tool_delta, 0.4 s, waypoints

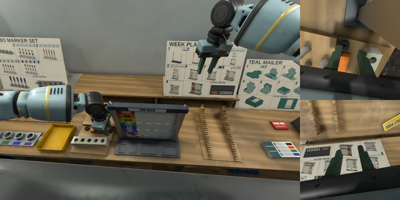R 235 307 447, 0 100 0, -100 0 -8, 36. L -218 575 313, 0 100 0, -8 0 -100, 36. Base. Head 4 48. Camera 628, 0 74 67, 100 0 0

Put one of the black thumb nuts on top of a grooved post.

R500500500500500500500 L501486517500500500469 B500500500
